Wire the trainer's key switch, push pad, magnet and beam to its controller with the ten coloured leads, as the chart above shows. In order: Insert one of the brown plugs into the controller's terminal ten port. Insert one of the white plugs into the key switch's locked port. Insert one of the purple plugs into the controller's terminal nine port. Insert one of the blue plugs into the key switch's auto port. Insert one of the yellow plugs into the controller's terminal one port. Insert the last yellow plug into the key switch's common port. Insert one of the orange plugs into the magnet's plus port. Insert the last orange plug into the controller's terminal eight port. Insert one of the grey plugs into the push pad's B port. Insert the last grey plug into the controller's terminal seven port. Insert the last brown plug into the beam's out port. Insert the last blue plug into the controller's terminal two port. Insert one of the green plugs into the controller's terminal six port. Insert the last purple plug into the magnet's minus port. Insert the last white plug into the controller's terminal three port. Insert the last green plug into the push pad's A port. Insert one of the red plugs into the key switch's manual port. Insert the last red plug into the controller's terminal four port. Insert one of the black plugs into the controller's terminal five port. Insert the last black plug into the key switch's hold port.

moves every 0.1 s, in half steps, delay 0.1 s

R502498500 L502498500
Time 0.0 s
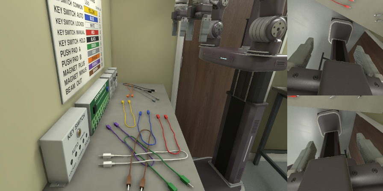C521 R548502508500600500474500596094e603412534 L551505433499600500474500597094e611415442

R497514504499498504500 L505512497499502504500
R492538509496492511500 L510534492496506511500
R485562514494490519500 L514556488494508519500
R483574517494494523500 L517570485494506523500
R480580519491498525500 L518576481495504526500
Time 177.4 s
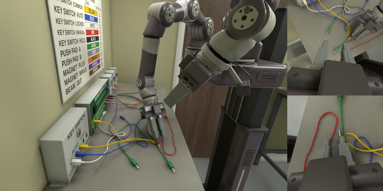C521 R515597390524582448409500458021e515483432 L516541351453582533557500582031e553428349

R488502495
R490502497
R494504498
R498510500
R502510502
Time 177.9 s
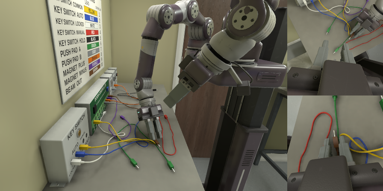C521 R512599389524582448409500458021e514485432 L516541351453582533557500582031e553428349

R502508502
R502504502
hold
hold
R502498502500500500479
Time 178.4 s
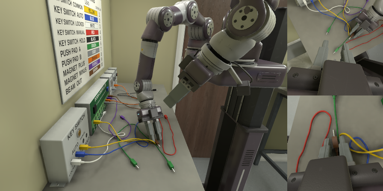C521 R512600389524582448409500458021e514487432 L516541351453582533557500582031e553428349

hold
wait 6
R502498504
hold
hold
hold
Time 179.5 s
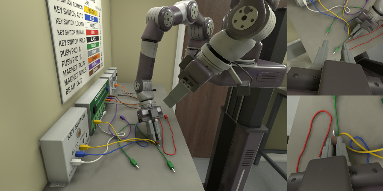C521 R512600389524582448409500458011e514487432 L516541351453582533557500582031e553428349

R497470516500504500500
R492442533498512500500
R486434559498520500500
R484442581500526498500
R479452596500532498500
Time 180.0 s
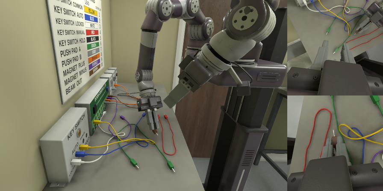C521 R509588401517582445404500471011e512474441 L516541351453582533557500582031e553428349

R477462600500534500500
R478472602500534500500
R478476606502534500500
R476480606502536500500
R474482606500536500500
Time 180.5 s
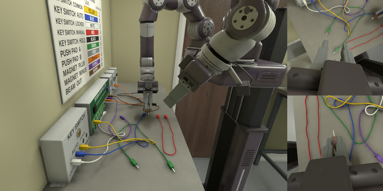C521 R503581425501582442400500498011e509467458 L516541351453582533557500582031e553428349

R474482608500536500500
R476484610502536500500
R476486610502536500500
R476488608500536500500
R474488610500538500500
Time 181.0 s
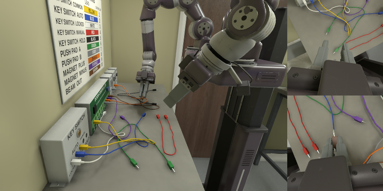C521 R496577456481581445406500533011e508462488 L516541351453582533557500582031e553428349

R474488612502538500500
R474488612502536500500
R474490612502536500500
R474492612500536500500
R474492612500538500500
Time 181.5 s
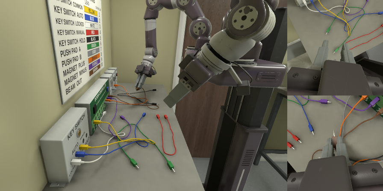C521 R490575485465581454421501561011e515460510 L516541351453582533557500582031e553428349

R474492614502538500500
R474492614502536500500
R474492614502536500500
R476494614502536500500
R476494614502538500500
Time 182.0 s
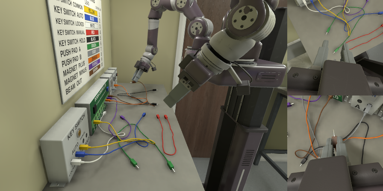C521 R484573512453581466442501582011e521459522 L516541351453582533557500582031e553428349

R475496616502538500500
R473496616502538502500
R473496616502538500500
R470496615502536500500
R466496613502536500500
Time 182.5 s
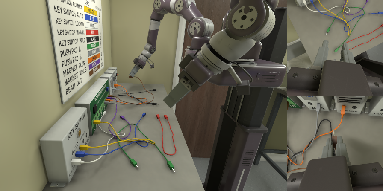C521 R477572545444581485475501597011e526461534 L516541351453582533557500582031e553428349

R458498609502534500500
R451500602502534500500
R444504578502526502500
R446504550502516502500
R464500525502510500500
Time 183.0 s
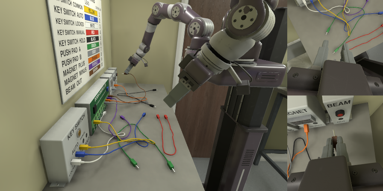C521 R466573566442581498498501600011e524467538 L516541351453582533557500582031e553428349

hold
hold
R502496500500500502500
R502498500
hold
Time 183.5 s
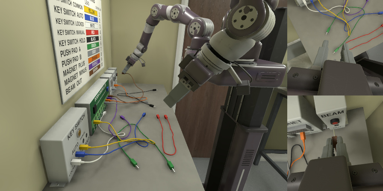C521 R463573568442581501501500600011e522470538 L516541351453582533557500582031e553428349

hold
R500522502
R498548504
R494562506
R488558507
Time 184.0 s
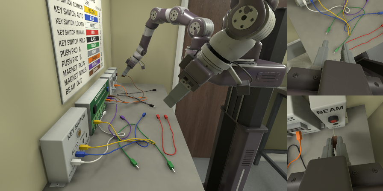C521 R462580569442581500501500600011e521475539 L516541351453582533557500582031e553428349

R480544505
R474530502
R476514500
R480506499
R482500501502500500500
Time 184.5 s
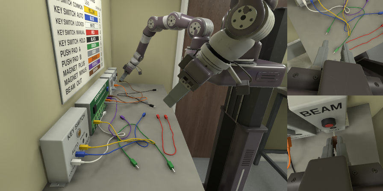C521 R456589570442581500501500600011e518487539 L516541351453582533557500582031e553428349

R484500499
R484498501
hold
hold
hold
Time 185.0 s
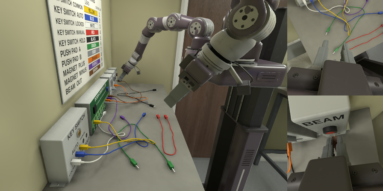C521 R453589570442581501501500600011e516488538 L516541351453582533557500582031e553428349

R500500500
hold
R494500500
R490498499
R486498499
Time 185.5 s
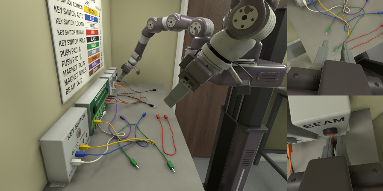C521 R453589570442581501501500600011e516489538 L517541351453582533557500582031e553428349

R484498501
R484500501
R482500501
R480500502
R482500499
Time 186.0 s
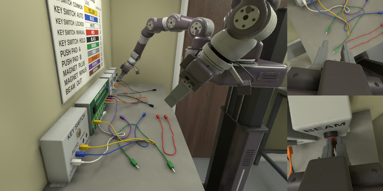C521 R451589570442582501501500600011e515489538 L517541351453582533557500582031e553428349

R484500499
R480500500
R478500500
hold
hold
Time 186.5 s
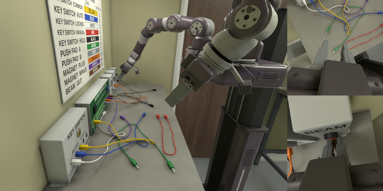C521 R451589570443582501501500600011e515490537 L517541351453582533557500582031e553428349

R488500501
R496500500498500504510
R498500500
hold
hold
